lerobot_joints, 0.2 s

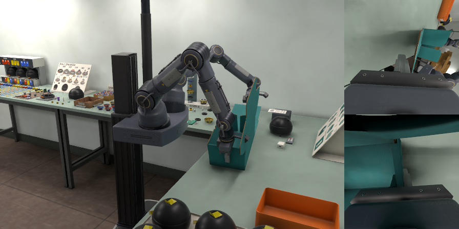R joints 8 48 -2 109 2 21 -7, 439 -170 835, 4 32 -95, -8 -94 -32, 9. L joints 47 53 23 72 5 76 -35, 482 325 919, -6 -75 -65, -6 -65 76, 0. Torso joints 574. Base. Camera 600 -1501 1475, -30 91 -30, 95 31 -1
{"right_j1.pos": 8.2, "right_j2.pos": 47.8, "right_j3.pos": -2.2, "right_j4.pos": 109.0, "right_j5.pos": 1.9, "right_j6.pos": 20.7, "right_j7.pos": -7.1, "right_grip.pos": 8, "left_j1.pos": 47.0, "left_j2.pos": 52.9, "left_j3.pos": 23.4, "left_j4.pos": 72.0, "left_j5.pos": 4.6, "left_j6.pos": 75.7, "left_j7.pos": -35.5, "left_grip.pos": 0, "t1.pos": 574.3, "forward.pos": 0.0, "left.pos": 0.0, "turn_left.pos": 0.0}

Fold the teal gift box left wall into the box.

{"right_j1.pos": 8.4, "right_j2.pos": 48.0, "right_j3.pos": -2.2, "right_j4.pos": 108.8, "right_j5.pos": 2.0, "right_j6.pos": 20.9, "right_j7.pos": -7.0, "right_grip.pos": 6, "left_j1.pos": 48.2, "left_j2.pos": 53.3, "left_j3.pos": 24.9, "left_j4.pos": 71.1, "left_j5.pos": 7.3, "left_j6.pos": 79.3, "left_j7.pos": -35.8, "left_grip.pos": 36, "t1.pos": 574.2, "forward.pos": -0.1, "left.pos": 0.0, "turn_left.pos": 0.0}
